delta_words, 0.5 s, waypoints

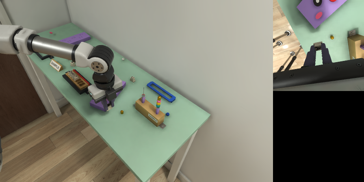R -101 542 459, 0 100 5, 80 -3 60, 17. Base. Camera 629, 1 71 70, 100 -1 0

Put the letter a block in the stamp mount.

R left 131 down 1 away 155 tipaway 4 ccw 5 tipleft 1 close 17 B500500500
